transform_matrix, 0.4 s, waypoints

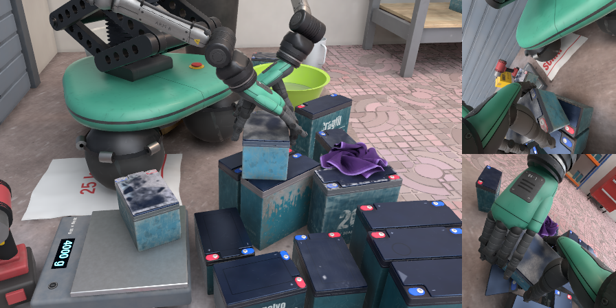R 494 -111 258, -9 -2 -100, 67 74 -8, 96, tips 14 -8 124, 24 126 114, 4 114 125, -13 110 120, -37 122 87. L 456 -25 254, 25 -10 -96, 75 65 13, 96, tips 15 9 124, 23 -120 117, 4 -113 125, -13 -113 119, -37 -121 88. Camera 936 -777 671, -54 68 -50, 78 62 1
right matrix: -0.736 0.671 -0.089 0.494 0.675 0.737 -0.023 -0.111 0.050 -0.077 -0.996 0.258; gripper: 0.096; thumb: 0.014 -0.008 0.124; index: 0.024 0.126 0.114; middle: 0.004 0.114 0.125; ring: -0.013 0.110 0.120; little: -0.037 0.122 0.087
left matrix: -0.609 0.752 0.250 0.456 0.757 0.646 -0.098 -0.025 -0.236 0.130 -0.963 0.254; gripper: 0.096; thumb: 0.015 0.009 0.124; index: 0.023 -0.120 0.117; middle: 0.004 -0.113 0.125; ring: -0.013 -0.113 0.119; little: -0.037 -0.121 0.088

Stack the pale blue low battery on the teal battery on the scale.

right matrix: -0.737 0.670 -0.090 0.494 0.674 0.738 -0.025 -0.111 0.050 -0.079 -0.996 0.258; thumb: 0.013 -0.008 0.124; index: 0.022 0.124 0.116; middle: 0.004 0.110 0.125; ring: -0.012 0.110 0.121; little: -0.037 0.122 0.088
left matrix: -0.610 0.752 0.251 0.456 0.757 0.646 -0.098 -0.025 -0.236 0.130 -0.963 0.254; gripper: 0.091; thumb: 0.012 -0.017 0.128; ring: -0.012 -0.112 0.120
